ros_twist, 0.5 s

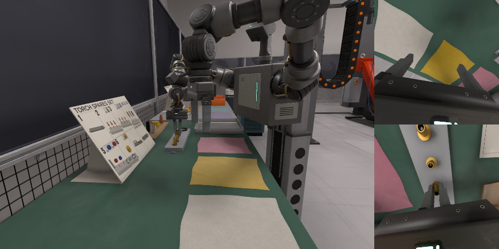R 488 -106 60, -1 0 -100, 95 -32 -1, 13. L 504 384 216, 0 0 -100, 0 -100 0, 110. Base. Camera 667 945 349, -21 -95 -23, -97 22 -3

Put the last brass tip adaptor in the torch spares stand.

right_twist: {linear: {x: -0.001, y: 0.000, z: -0.022}, angular: {x: 0.00, y: 0.00, z: 0.00}}
right_gripper: {position: 0.000}
left_twist: {linear: {x: 0.000, y: 0.000, z: 0.000}, angular: {x: 0.00, y: 0.00, z: 0.00}}
left_gripper: {position: 0.110}
cmd_vel: {linear: {x: 0.000, y: 0.000}, angular: {z: 0.000}}
